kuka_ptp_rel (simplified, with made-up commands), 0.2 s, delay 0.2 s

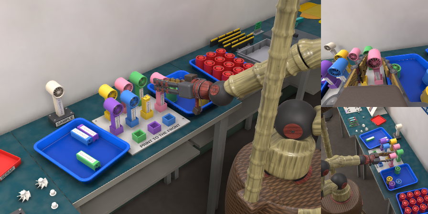R joints -40 -73 89 113 -130 31 149, 467 222 942, 93 26 -27, 23 -97 -12, 47. Torso joints 44. Base. Camera -565 781 1660, 72 -38 -58, -47 -88 -1

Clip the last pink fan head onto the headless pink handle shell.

PTP_REL {A1 0.00, A2 0.05, A3 -0.03, A4 0.01, A5 -0.04, A6 0.01, A7 0.04}
GRIP(37.4)
